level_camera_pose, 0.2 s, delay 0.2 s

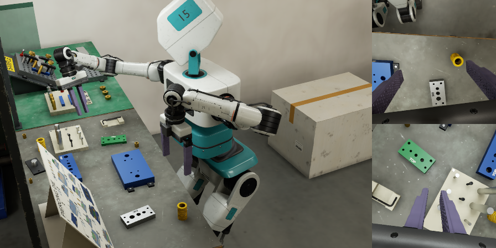R -471 1010 1846, 26 93 -25, -74 2 -67, 24. L -51 956 1374, 0 100 1, 55 1 -84, 128. Base. Camera 1994, -1 51 86, 100 2 0
R382753712526593475426502433024 L487739594500600501555501416128 B500500500

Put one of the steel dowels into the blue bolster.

R359757705507600497452501412024 L494744584500600500555500416128
